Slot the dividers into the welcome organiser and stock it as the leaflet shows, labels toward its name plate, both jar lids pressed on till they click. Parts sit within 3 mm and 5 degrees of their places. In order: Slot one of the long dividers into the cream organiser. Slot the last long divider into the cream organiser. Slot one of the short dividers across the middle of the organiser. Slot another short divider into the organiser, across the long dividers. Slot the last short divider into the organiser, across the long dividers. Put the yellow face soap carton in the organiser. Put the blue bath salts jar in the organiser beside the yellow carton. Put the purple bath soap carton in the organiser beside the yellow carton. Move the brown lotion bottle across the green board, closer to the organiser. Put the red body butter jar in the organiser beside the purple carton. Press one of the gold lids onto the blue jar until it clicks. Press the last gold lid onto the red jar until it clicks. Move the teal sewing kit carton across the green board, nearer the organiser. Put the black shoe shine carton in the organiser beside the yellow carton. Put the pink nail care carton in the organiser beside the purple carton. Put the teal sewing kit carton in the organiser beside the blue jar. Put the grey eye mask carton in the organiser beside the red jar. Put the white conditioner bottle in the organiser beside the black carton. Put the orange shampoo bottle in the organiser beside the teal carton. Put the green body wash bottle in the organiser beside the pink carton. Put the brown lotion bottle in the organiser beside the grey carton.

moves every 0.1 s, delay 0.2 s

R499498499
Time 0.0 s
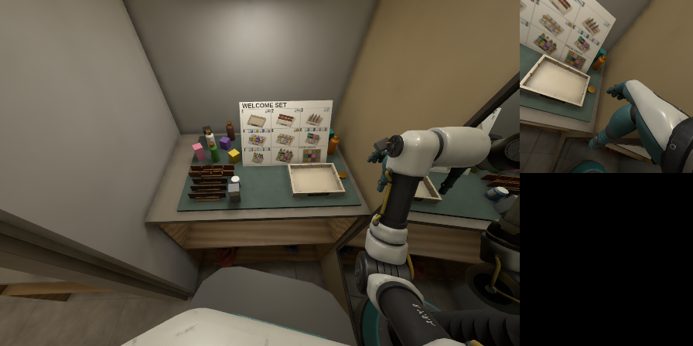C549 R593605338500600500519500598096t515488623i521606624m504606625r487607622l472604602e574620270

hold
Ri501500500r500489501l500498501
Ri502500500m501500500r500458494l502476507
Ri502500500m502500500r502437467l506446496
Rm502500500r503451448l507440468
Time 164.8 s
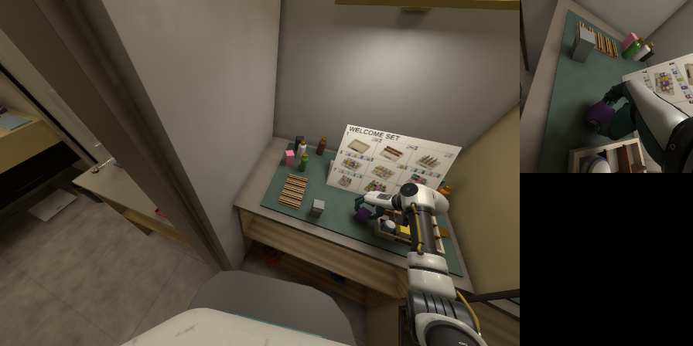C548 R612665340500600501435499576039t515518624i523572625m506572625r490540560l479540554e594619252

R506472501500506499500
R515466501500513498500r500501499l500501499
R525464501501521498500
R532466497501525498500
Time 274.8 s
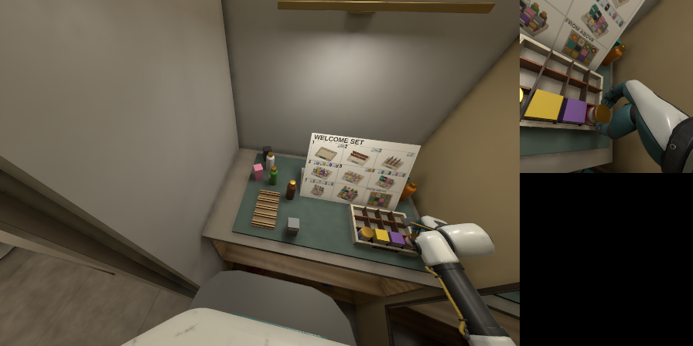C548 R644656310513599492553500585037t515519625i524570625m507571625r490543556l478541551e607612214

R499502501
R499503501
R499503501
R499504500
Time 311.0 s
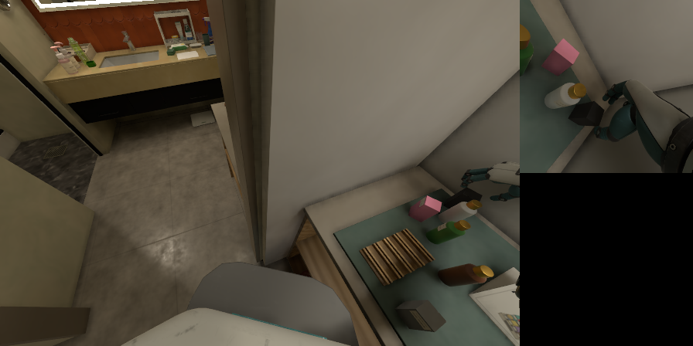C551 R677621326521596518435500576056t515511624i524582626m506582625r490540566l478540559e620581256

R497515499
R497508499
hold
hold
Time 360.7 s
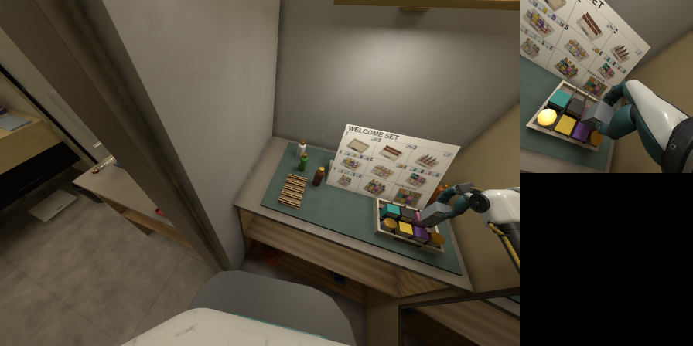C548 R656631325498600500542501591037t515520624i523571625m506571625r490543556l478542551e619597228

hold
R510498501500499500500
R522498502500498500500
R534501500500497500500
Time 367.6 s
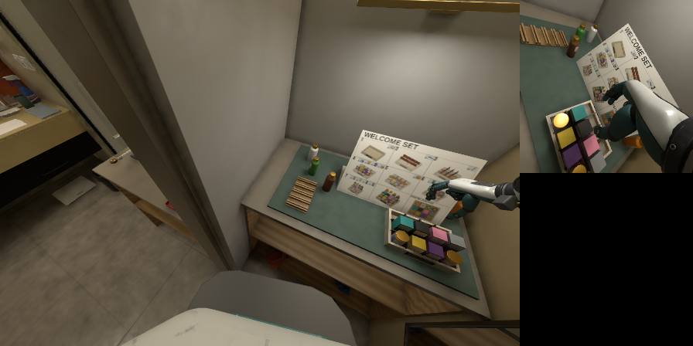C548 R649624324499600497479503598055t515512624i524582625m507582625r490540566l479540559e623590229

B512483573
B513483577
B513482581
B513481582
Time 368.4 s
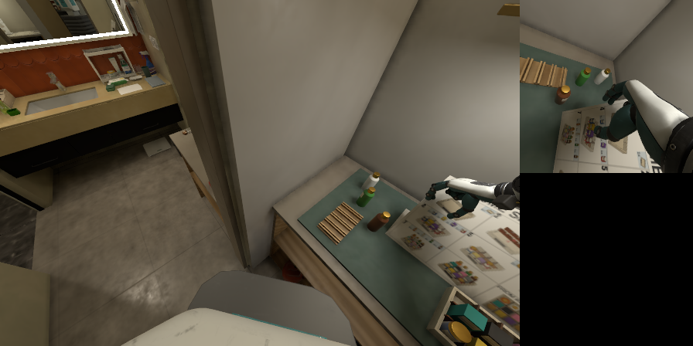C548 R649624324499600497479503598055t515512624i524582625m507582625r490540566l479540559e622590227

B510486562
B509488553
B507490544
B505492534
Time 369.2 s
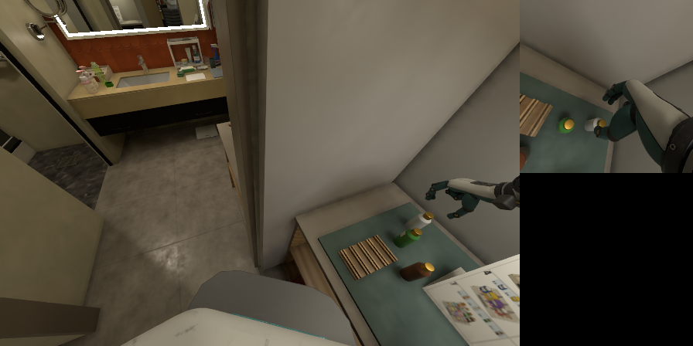C548 R648625324499600496479503598055t515512624i524582625m507582625r490540566l479540559e623589230

hold
hold
hold
hold
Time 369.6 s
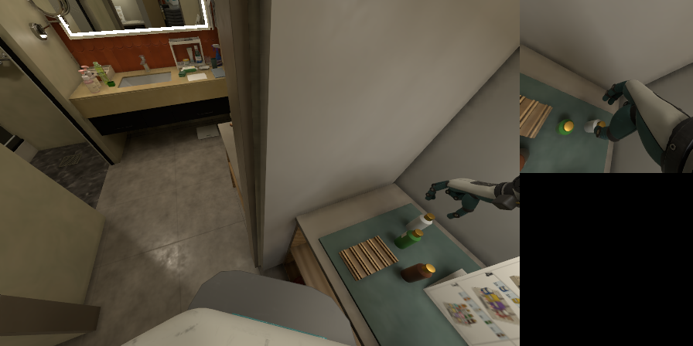C548 R649624324500600497479503598055t515512624i524582625m507582625r490540566l479540559e624590231

hold
hold
R508508504501498500500t500505500i500495500m500495500
R518518508502495500500
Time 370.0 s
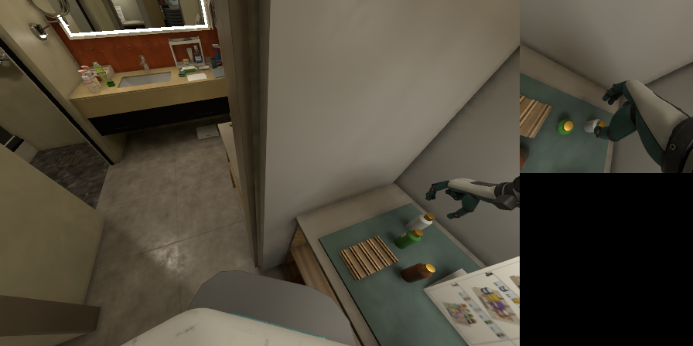C548 R649624324499600497479503598055t515512624i524582625m507582625r490540566l479540559e623590231

R525531511503492500500t500505500i500495500m500495500
R527536510503491500500t500504500i500495500m500495500
R522535506501492499500t501500500i500499500m500499500
R515527502500494499500t500504499i500497499m500497499r500500499l500500499
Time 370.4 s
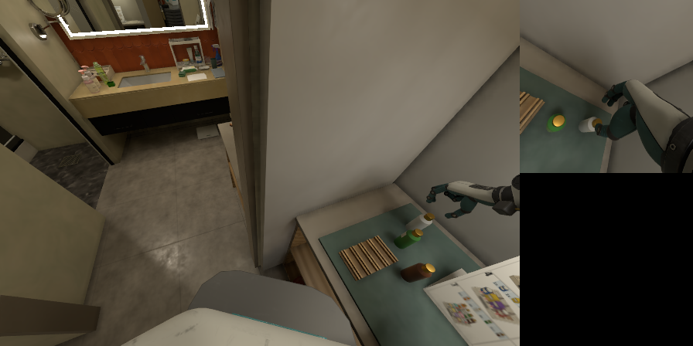C548 R658635328499600500470500595043t515517624i524575626m506575625r490540566l479540559e619595243

R507514499500496498500t500502500i500499500m500499500r499500500l500499500
R501504498500498499500t500503500i500498500m500498500r500500499
Rt500506499i500496499m500496499r500500498l500500498
Rt500500501i500501500m500501500r500500501l501500500
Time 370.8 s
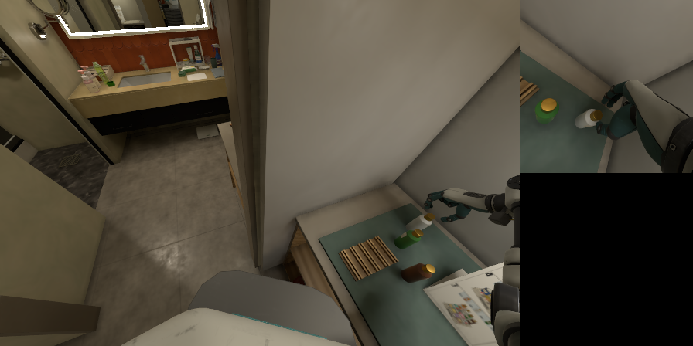C548 R662643328500600500464500593038t515520624i524573625m506573625r490540566l479539559e616596251

Rt500498500i500502500m500501500r500500501l500500501
Ri500502501m500502501
Rt500499500
hold
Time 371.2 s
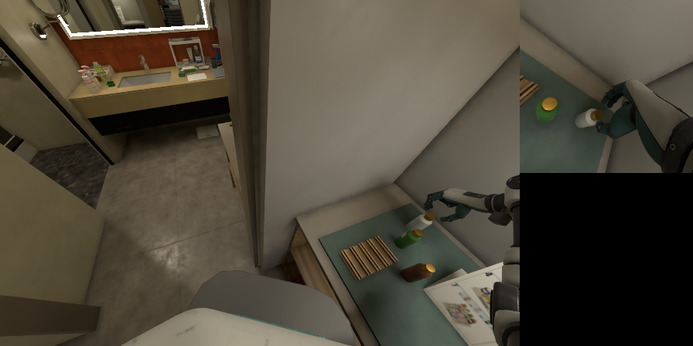C548 R662643328500600500464500593038t515520624i524573626m506573626r490540566l478539560e616596251

R498498499
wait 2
R498506499
R497513499
R497517500
R498515499
R498509499
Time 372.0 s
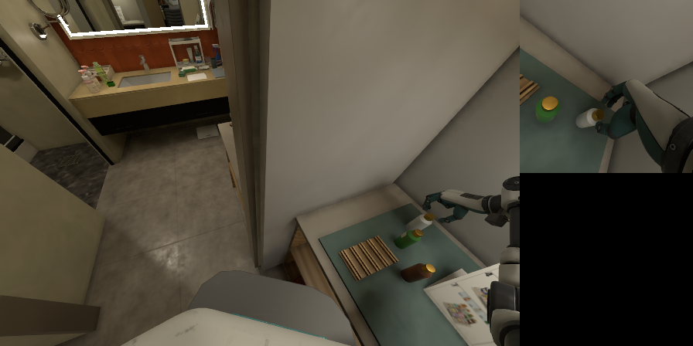C548 R662647328500600500464500593038t515520624i524573626m506573626r490540566l478539560e615597253

hold
hold
hold
hold
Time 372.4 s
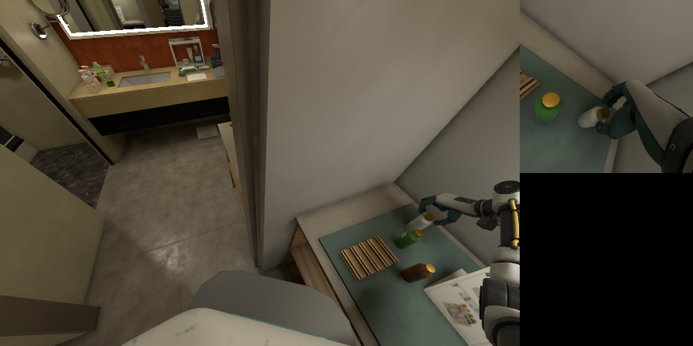C548 R662651328500600500464500593038t515520624i524573626m506573626r490540566l478539560e614597253

Rt500505500i500494500m500494500
hold
Rt500505500i500494500m500494500
Rt500504500i500494500m500494500
Rt500504500i500494500m500494500
Rt500504500i500494500m500494500
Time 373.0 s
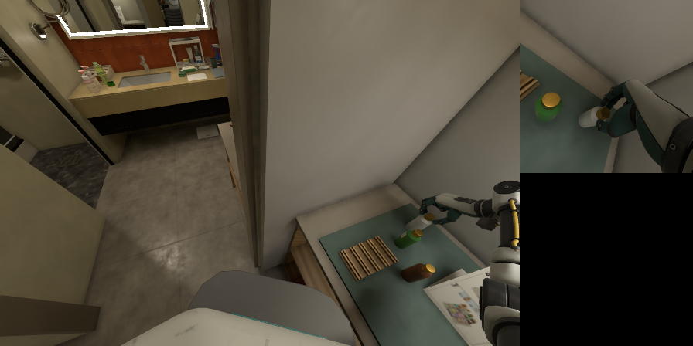C548 R662651328500600500464500593027t515525624i524567626m506567626r490540566l478539560e614597253

Rt499500500i500494500m500494500
Rt500503499i500498499m500498499
Rt501509498i499497498m500498498r500500498l501500499
Rt501514496i499497498m500497497r500500497l501500497
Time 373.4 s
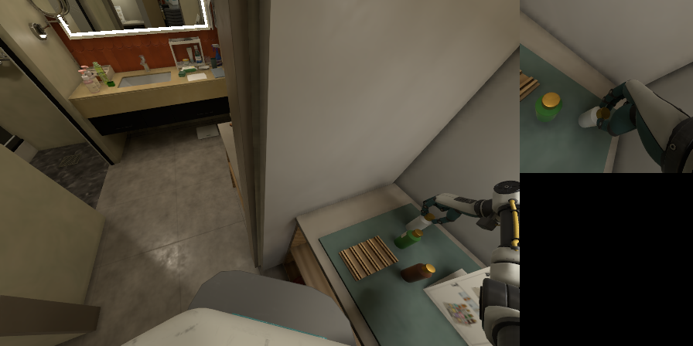C548 R662651328500600500464500593020t515527625i524561626m507561626r490540566l478539560e614597253

Rt501512497r500500497
Ri499494498m499494498r500500497l501500497
Rr500500497
Rr500500497l501501498
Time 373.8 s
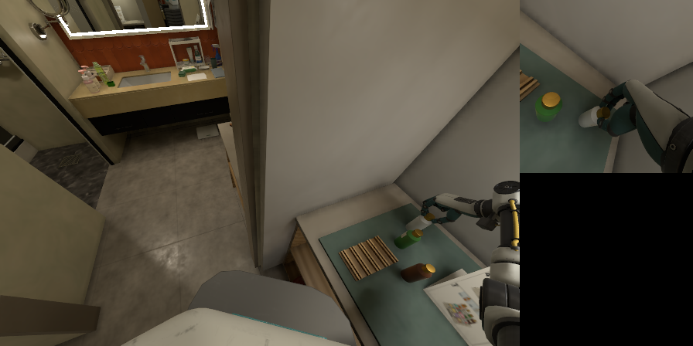C548 R662651328500600500464500593018t515529624i524562625m507562625r490540563l479539557e614597253

Rr500500497l500500498
hold
R497494500r500501497l500500498
R495488501500501500500
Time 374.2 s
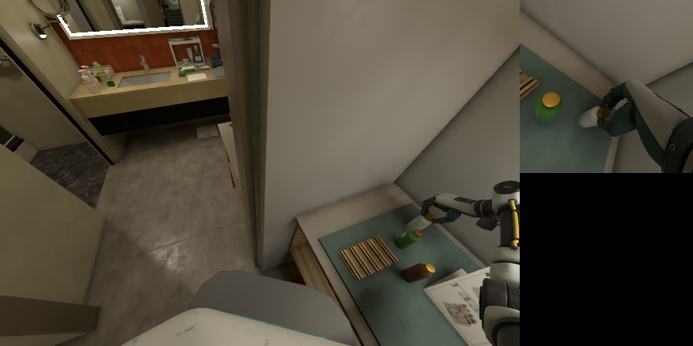C548 R662651328500600500464500593018t515529624i524561625m506561625r490540559l479539554e614597253

R490483504500504499500
R480479508499507499500r499501499l500501499
R469477512498511500500
R461473516498514500500
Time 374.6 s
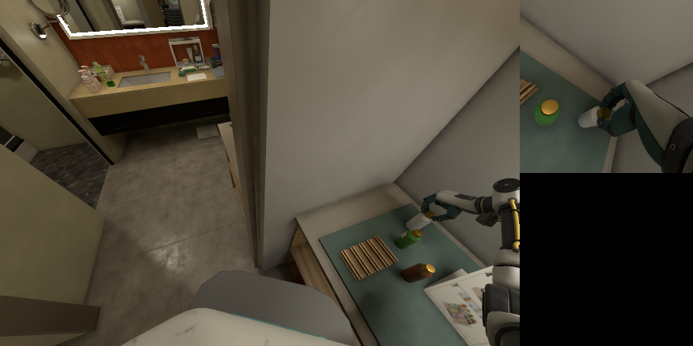C548 R660647330500600500467500595018t515529624i524561625m506561625r490541557l479540552e615598251

R456471518498517500500t500510498r500502499l500501499
R454470518498518500500
R454470514498521500500
R455470509499524501500
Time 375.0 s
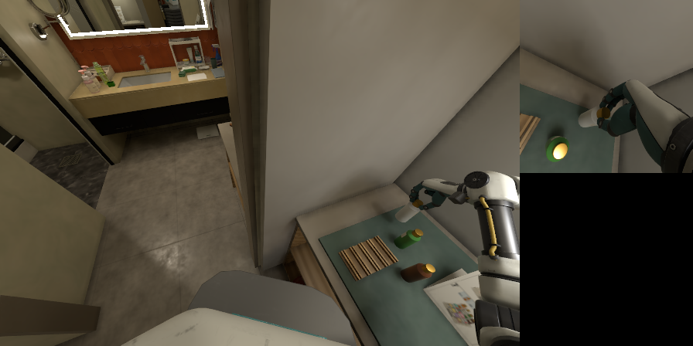C548 R645637336500600497487504599018t515528624i524561625m506561625r490542556l478541551e612604246

R457472503500525501500
R460474499501526502500
R463476496501526502500
R466478493501525502500
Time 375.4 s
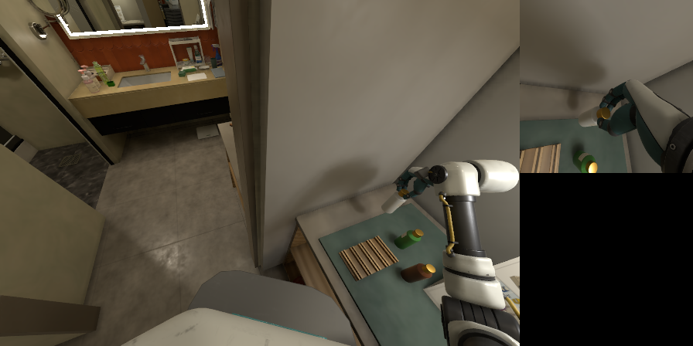C548 R628626339499600496519504598018t515528624i524561625m506561625r490543556l478541551e605612248

R471481493501522501500
R478485494501517501500
R486490496500511500500
R493495497
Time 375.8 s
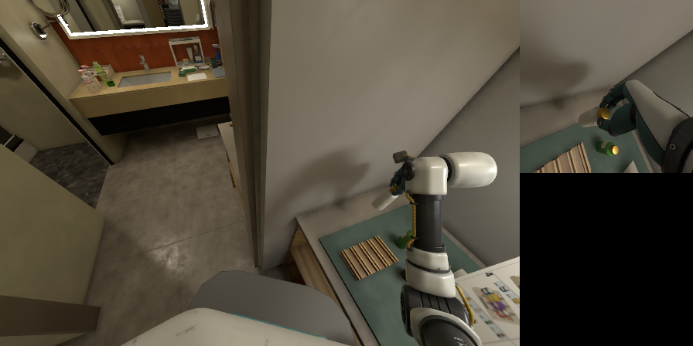C548 R615618337495600500550502587018t515528624i524561625m506561625r490543556l478541551e593619255

hold
hold
hold
hold
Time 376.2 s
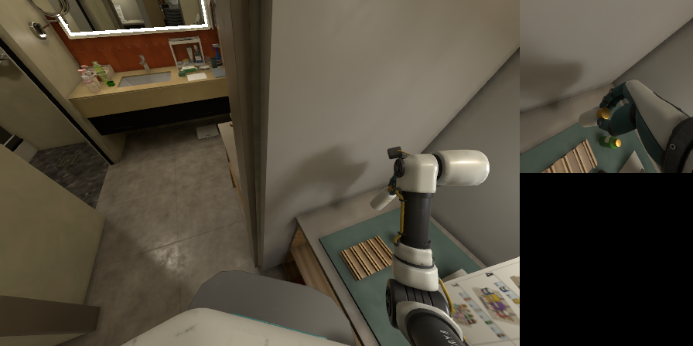C548 R613617336495600500555503583018t515528624i524561625m506561625r490543556l478541551e587621258

B500500495
B500500485
B500500474
B500500464
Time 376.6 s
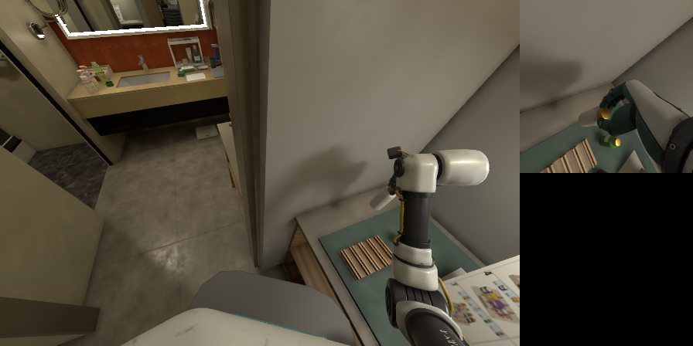C548 R613617336495600500555503583018t515528624i524561625m506561625r490543556l478541551e587621259

B500500454
B500499444
B500499437
B500500431
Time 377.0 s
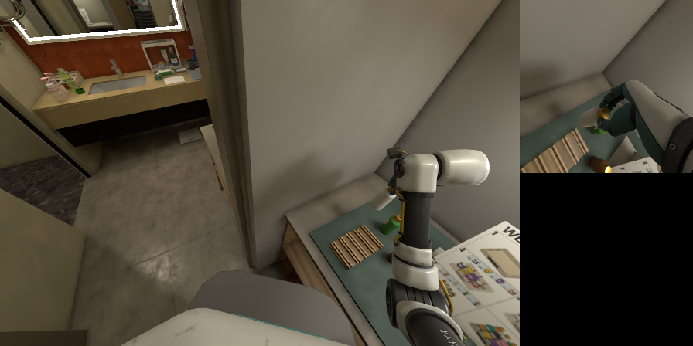C548 R613617336495600500555503583018t515528624i524561625m506561625r490543556l478541551e587621258

B500500427
B500499422
B500499419
B500500420
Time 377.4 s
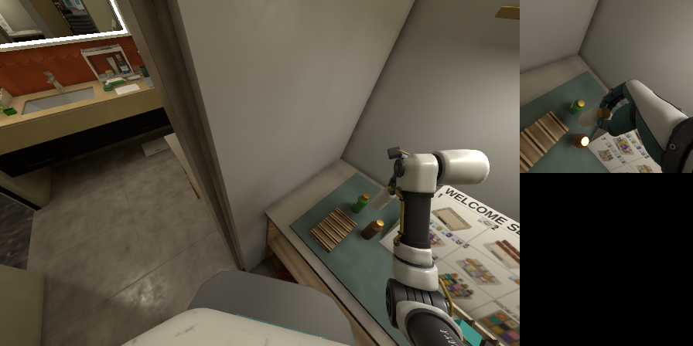C548 R613617336495600500555503583018t515528624i524561625m506561625r490543556l478541551e587621258

B500500419
B500499422
B500499427
B500500432
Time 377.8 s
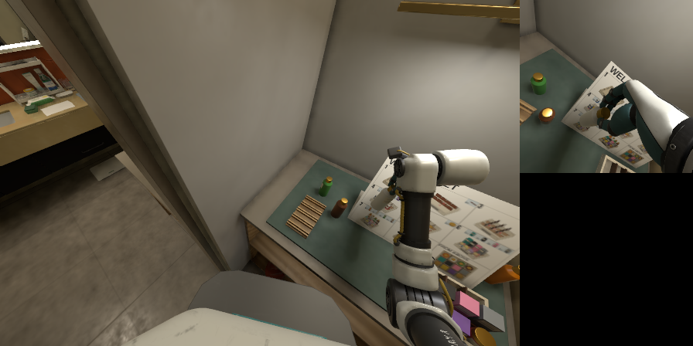C548 R613617336495600500555503583018t515528624i524561625m506561625r490543556l478541551e587621258

B500500440
B500500446
B500500455
B500500464
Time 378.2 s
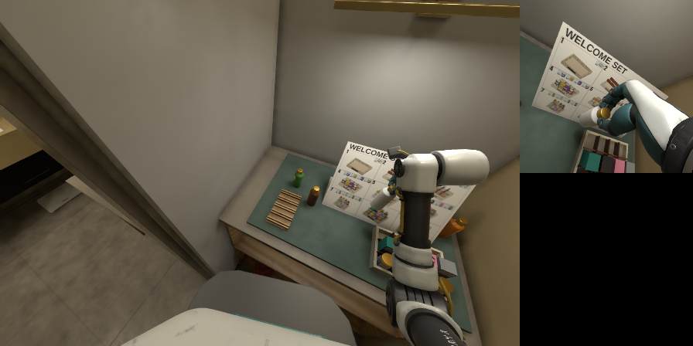C548 R613617336495600500555503583018t515528624i524561625m506561625r490543556l478541551e586621260

B500499476
B500499487
hold
hold
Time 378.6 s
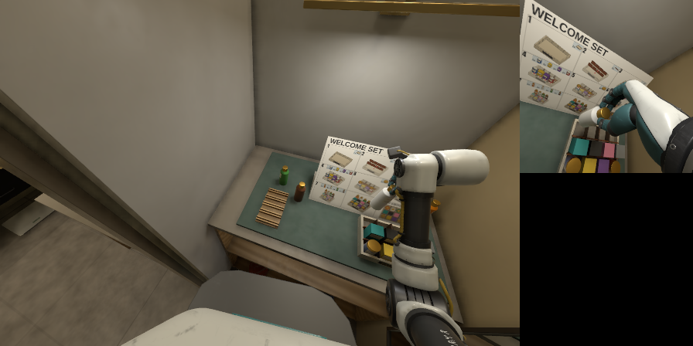C548 R613617336495600500555503583018t515528624i524561625m506561625r490543556l478541551e587621258

hold
hold
hold
hold
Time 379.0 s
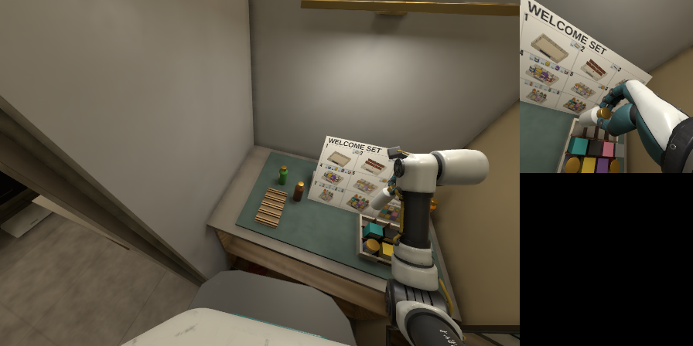C548 R613617336495600500555503583018t515528624i524561625m506561625r490543556l478541551e587621258

R505501497500505499500
R512504495501511497500
R518509492501516496500
R522512490500520496500
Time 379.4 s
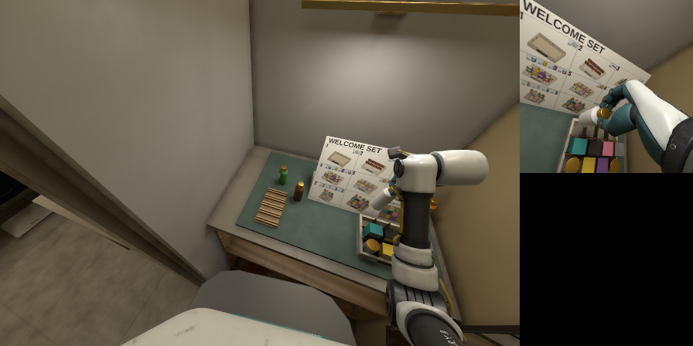C548 R615618336496600500559502581018t515528624i524561625m506561625r490543556l478541551e587621258

R522516487500522497500
R519520484500522498500
R514526481499521500500
R510528481499519501500
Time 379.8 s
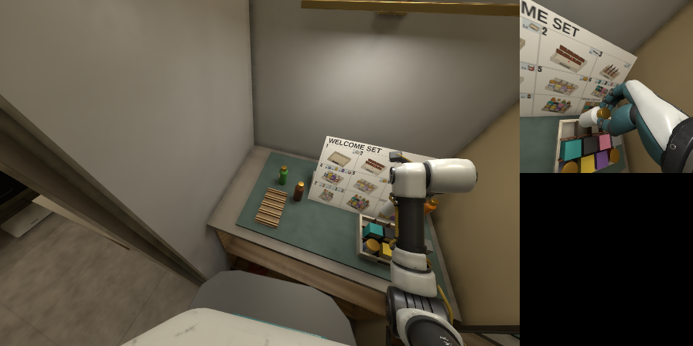C548 R624624332500600501578499562018t515528624i524561625m506561625r490543556l478541551e586623255

R504526488500512501500
R500520495
R498512499
hold
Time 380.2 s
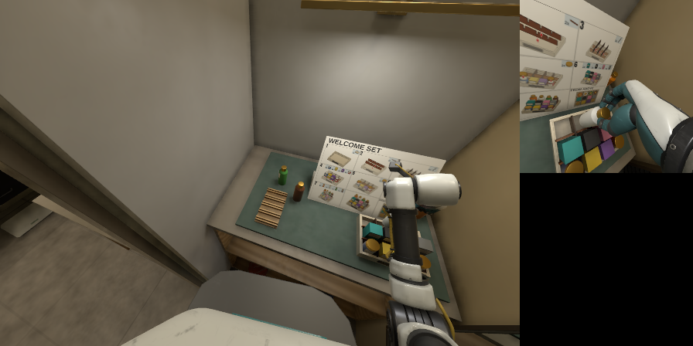C548 R627636326499600501590500544018t515528624i524561625m506561625r490543556l478541551e585626247

hold
R499498500
hold
hold
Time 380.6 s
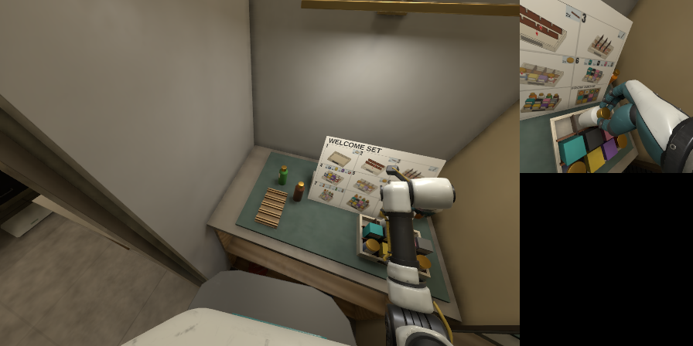C548 R627637326499600500590500544018t515528624i524561625m506561625r490543556l478541551e584627247

R499503501500499500500
R498509501499499501500
R498515501499499501500t501511497i499495499m501495498
R499516500
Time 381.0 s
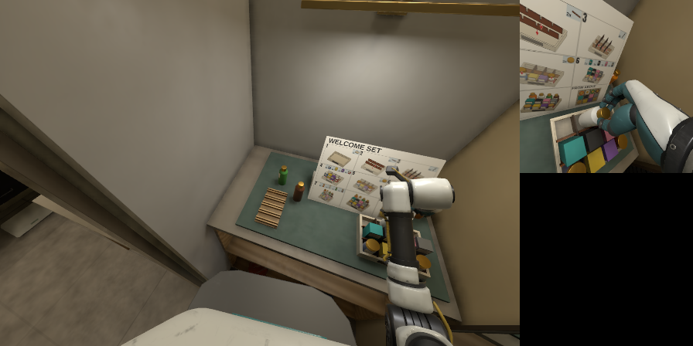C548 R627639326499600500589501545018t515528624i524561625m506561625r490543556l478541551e584627247

R499516500
R499514499
R498511499
R499507500
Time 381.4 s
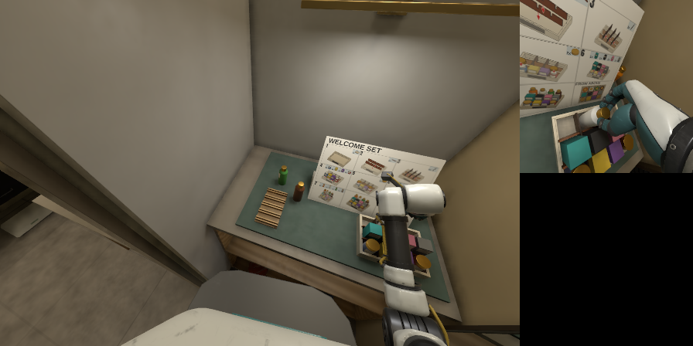C548 R627646326498600499589502545018t515529624i524561626m507562626r490543556l478541551e583628245

R499503500
hold
hold
Rt500506499i499497499m500497499
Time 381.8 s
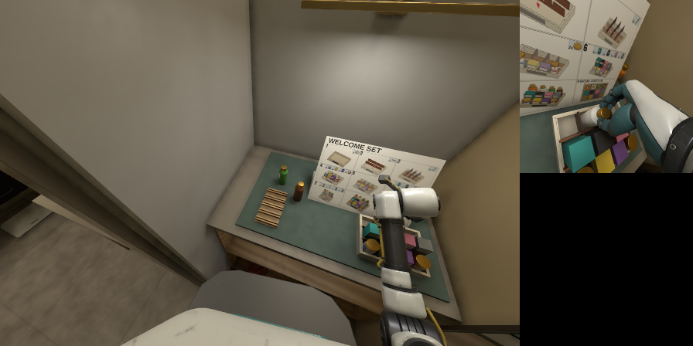C548 R627649326498600500589502545018t515529624i524561625m507562626r490543556l478541551e582629244

Rt500501500i500500501m500499500
Rt500498500i500502500m500502500
Rt500496500i500504500m500505500
Rt500491499i500512499m500512499r500499502l500499501
Rt500491500r500497503l501497503
Rt500497500i500507500r500498506l501498505
Rm499501500r500499504
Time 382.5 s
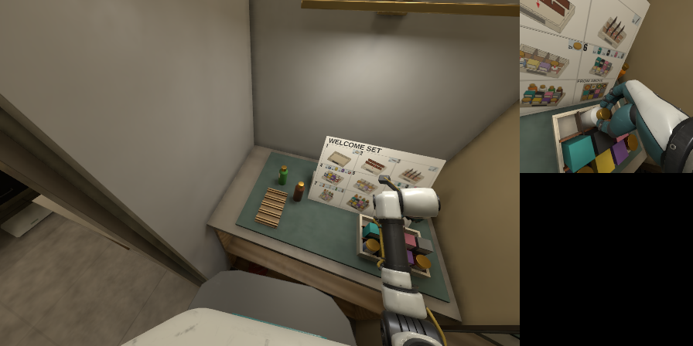C548 R627649326498600500589502545029t515523624i524567626m507568625r490543556l478541551e582629244

hold
Rr500500502l500500502
hold
Rr500500502l500500502
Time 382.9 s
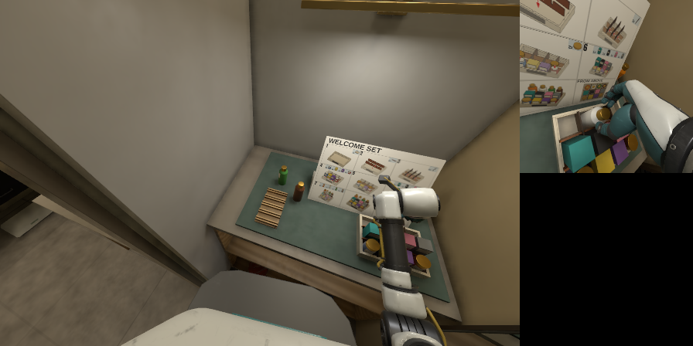C548 R627649326498600500589502545039t515520624i524574626m506573625r490540563l478539557e582629244

R499494500r500500502
R499486500r500500502l501500502
R504477503499497500500r500500502
R514472509497492501500
R527471514495487500500
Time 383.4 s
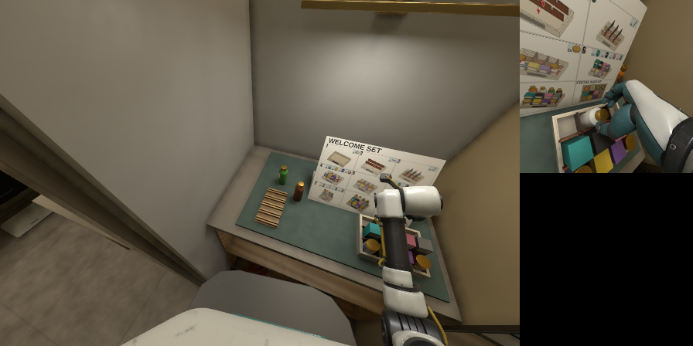C548 R628645327498600499589502546039t515520624i524574626m506573625r490540565l479539559e583628245

R539473515494482499500
R546476512494479497500
R549477508496478496500
R549479504497478495500
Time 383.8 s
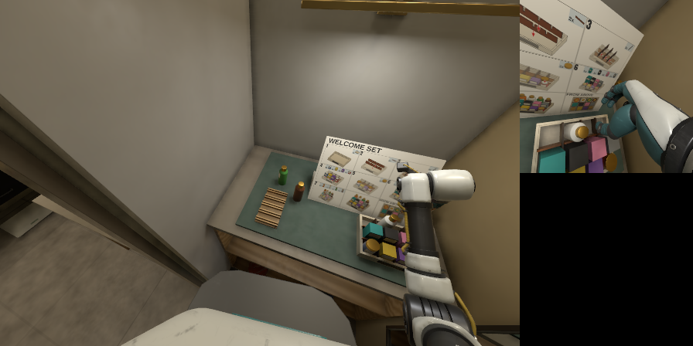C548 R640636331500600492578505562038t515520624i524574626m506573625r490540566l479539560e593621251

R550481502498478494500
R548490504500477494500
R547501509501475494500
R540515515501476495500
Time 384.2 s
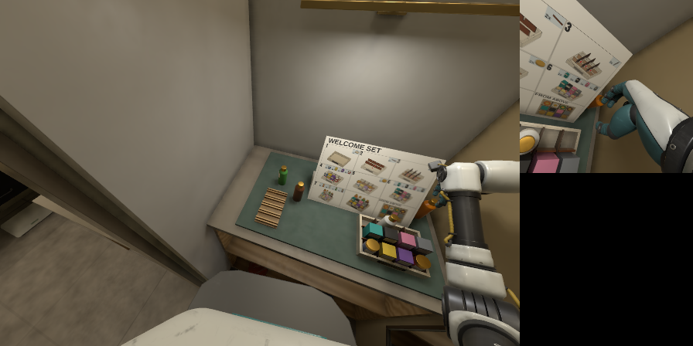C548 R660629334509599489557504582038t515520624i524574626m506573625r490540566l479539560e606609253

R529527521501479496500
R516533522502484498500
R507529518502489499500
R501519511501493499500
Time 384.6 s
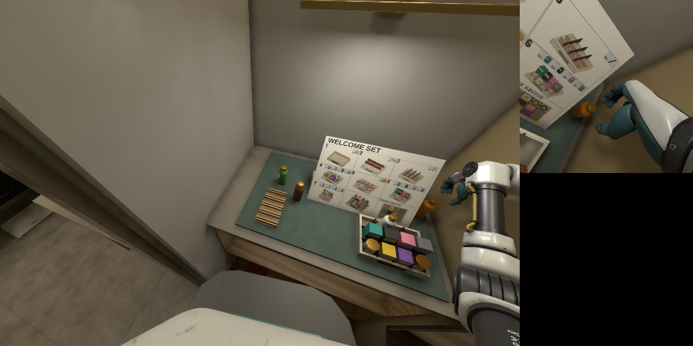C548 R675636340517598494529501596038t515520624i524574626m506573625r490540566l479539560e609601260

R498508504
hold
hold
hold
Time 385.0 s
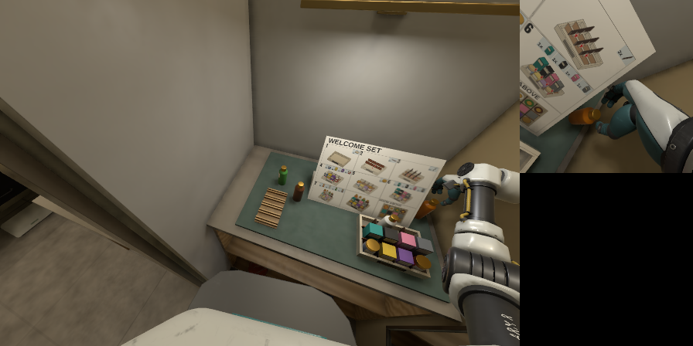C548 R676643344518598496521500598038t515520624i524574626m506573625r490540566l479539560e607597267

R498507500
R498515500
R498518499
R498515499
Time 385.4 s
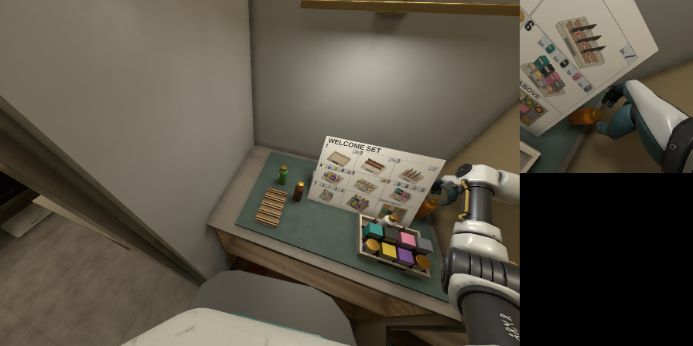C548 R676646345518598496521500598038t515520624i524574626m506573625r490540566l479539560e606598268

R498509499
hold
hold
hold
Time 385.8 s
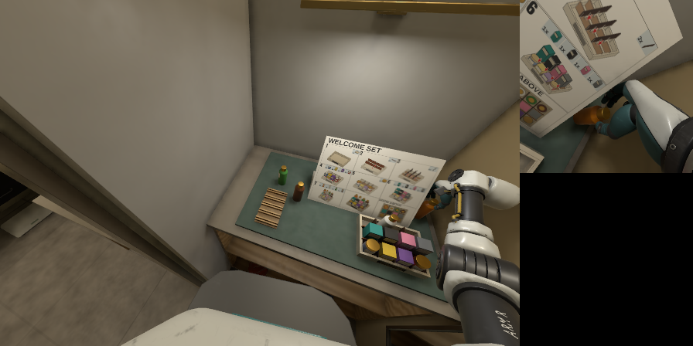C548 R676651345518598496521500598038t515520624i524574626m506573625r490540566l479539560e605598269

hold
hold
R498497498
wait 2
R498498498
hold
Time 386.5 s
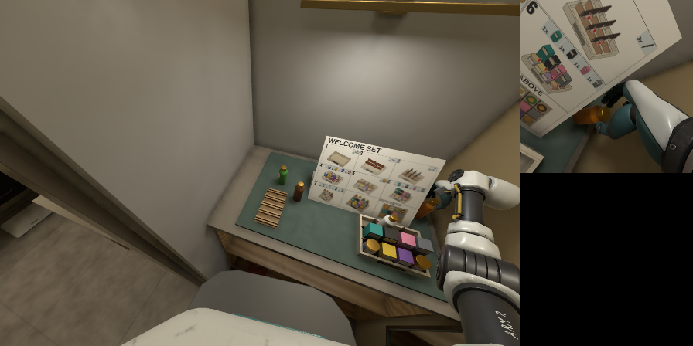C548 R676651344518598496521500598038t515520624i524574626m506573625r490540566l479539560e606598269

hold
Rt500505500i500494500m500496501
hold
Rt500505500i500494500m500495500
Rt500505500i500494500m500494500
Rt500504500i500494500m500494500
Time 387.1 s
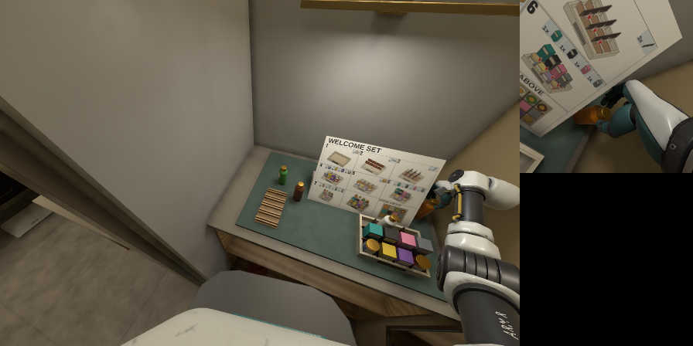C548 R676651344518598496521500598030t515524624i524568626m506570626r490540566l479539560e606598268

Rt500505500i500494500m500494500
Rt500502500i500493500m500494500
Rt500500499i500499500m500494500
Rt500504499i499497499m500499499
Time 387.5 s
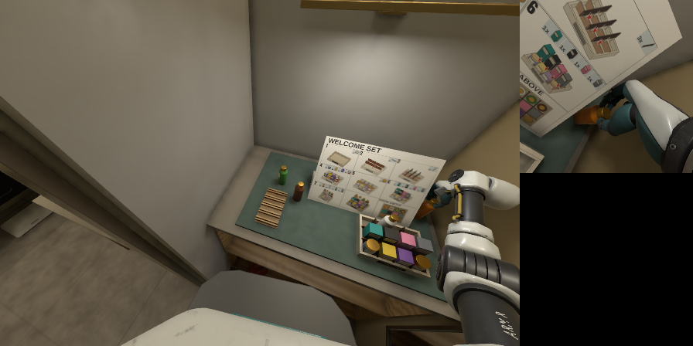C548 R676651344518598496521500598020t515528625i524563626m506563626r490540566l479539560e606598268

Rt501511498i499496498m500499498r500500498l500501499
Rt501513497i499495498m500498498r500500497l500500497
Rt501511497i499494498m500496498r500500497l501500497
Rr500500497l501500497
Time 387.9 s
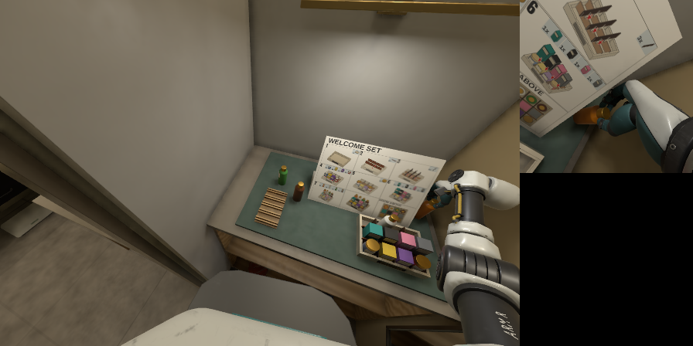C548 R676651344518598496521500598018t515529625i524562626m506562625r490541565l479539559e606598268

Rt501509498i499493498r500500497
Rr500500497l500500498
Rt501510498r500500497l500500498
Rl500500498
